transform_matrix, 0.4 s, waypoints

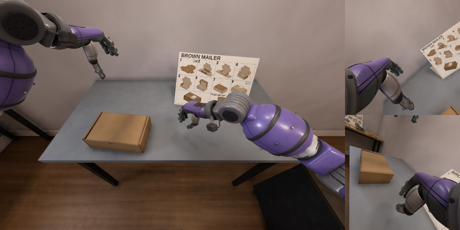R 458 -56 954, 5 20 -98, 74 65 17, 25, tips 15 27 124, 21 67 125, 4 67 125, -13 68 122. L 536 212 1178, 30 -7 -95, -93 21 -31, 84, tips 15 3 125, 21 -96 126, 4 -96 125, -13 -97 122. Base. Head 0 49. Camera 137 -1 1371, 66 0 -75, 0 -100 0
right matrix: -0.673 0.738 0.049 0.458 0.730 0.652 0.204 -0.056 0.119 0.173 -0.978 0.954; gripper: 0.025; thumb: 0.015 0.027 0.124; index: 0.021 0.067 0.125; middle: 0.004 0.067 0.125; ring: -0.013 0.068 0.122
left matrix: -0.219 -0.928 0.300 0.536 -0.976 0.208 -0.068 0.212 0.000 -0.308 -0.951 1.178; gripper: 0.084; thumb: 0.015 0.003 0.125; index: 0.021 -0.096 0.126; middle: 0.004 -0.096 0.125; ring: -0.013 -0.097 0.122
base: 0.000 0.000 0.000
head: 0.000 0.851

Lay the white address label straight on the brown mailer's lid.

right matrix: -0.673 0.738 0.049 0.458 0.730 0.652 0.204 -0.055 0.119 0.173 -0.978 0.954; gripper: 0.026; thumb: 0.015 0.026 0.124
left matrix: -0.219 -0.928 0.300 0.536 -0.976 0.208 -0.068 0.213 0.001 -0.308 -0.951 1.178; ring: -0.013 -0.096 0.122
base: -0.002 -0.068 0.003
